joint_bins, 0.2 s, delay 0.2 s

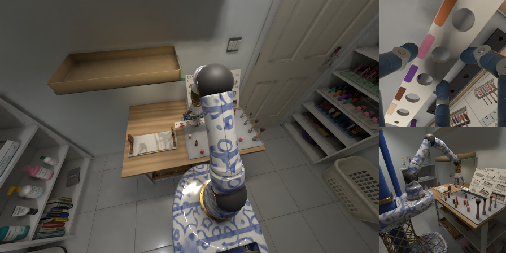R joints -7 34 -10 102 9 43 -8, 532 -9 117, 2 0 -100, 100 0 2, 52, tips 0 -40 147, 26 16 146, -28 16 145. Torso joints 506. Base. Head -11 54. Camera 12 136 771, 58 -12 -80, -20 -98 0

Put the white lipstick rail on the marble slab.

108 123 128 137 127 123 148 67 128 128 128 129 128 129 127 127 129 128 128 128 128 128 128
